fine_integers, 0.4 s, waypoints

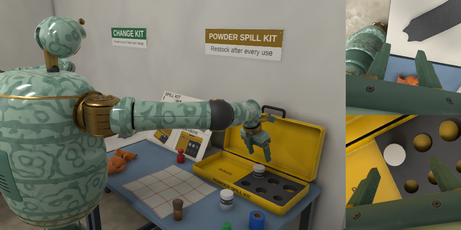R 615 -470 137, 34 -13 -93, -34 -94 1, 78. L 349 434 235, 0 0 -100, 99 -17 0, 40. Base. Camera -406 -864 653, 73 60 -31, 63 -78 -2
61466,-47010,13749,29722,-5154,5531,7821,34912,43372,23520,-23975,-20262,-22,3987,0,0,0

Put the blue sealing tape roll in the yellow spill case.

47607,-52206,12922,29151,-5427,7171,7820,34852,43276,23580,-23972,-20257,-45,3987,15,21,4
